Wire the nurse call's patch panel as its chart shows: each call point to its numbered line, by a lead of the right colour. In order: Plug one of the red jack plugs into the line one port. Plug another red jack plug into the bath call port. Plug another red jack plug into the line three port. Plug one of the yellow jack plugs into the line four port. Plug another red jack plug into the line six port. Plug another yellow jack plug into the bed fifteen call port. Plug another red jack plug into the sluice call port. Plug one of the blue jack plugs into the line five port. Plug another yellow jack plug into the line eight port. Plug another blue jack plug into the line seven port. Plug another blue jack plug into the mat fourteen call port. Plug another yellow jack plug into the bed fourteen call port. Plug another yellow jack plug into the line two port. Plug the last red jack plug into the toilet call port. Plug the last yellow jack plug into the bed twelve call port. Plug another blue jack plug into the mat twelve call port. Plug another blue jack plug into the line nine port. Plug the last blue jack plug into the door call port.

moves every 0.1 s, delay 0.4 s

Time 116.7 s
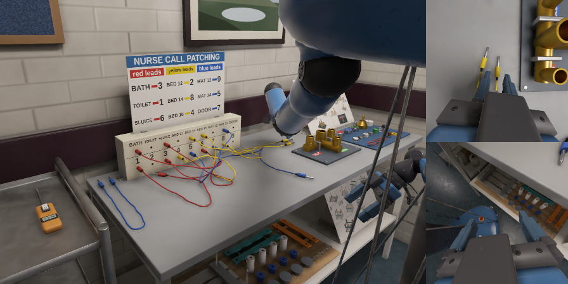C521 R606629451432573503505500600094e667607375 L581611573536591519547500412030e558567483

L505517500500493500500
L504518500500494500500
L503515501
L502510501
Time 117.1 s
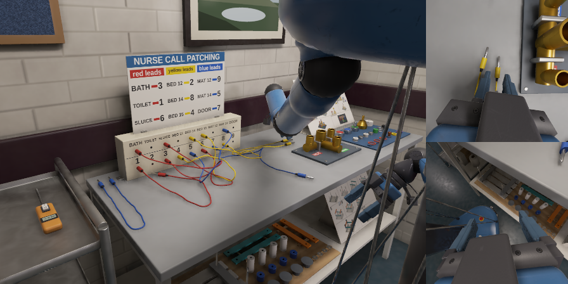C521 R606629451432573503505500600094e667607375 L581613574535591520549500413030e558567483

L501506500
L500503500
hold
L500500500500500500470
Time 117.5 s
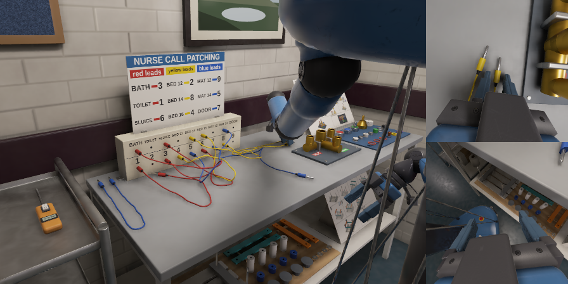C521 R606629451432573503505500600094e667607375 L583620574534591522555500416030e559570481

hold
hold
hold
hold
hold
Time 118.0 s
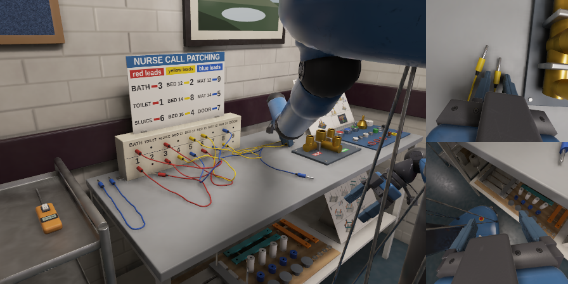C521 R606629451432573503505500600094e667607375 L583621574534591522555500416030e559570481

hold
hold
R500499500
R500495500e500495500 L500495500e500496499
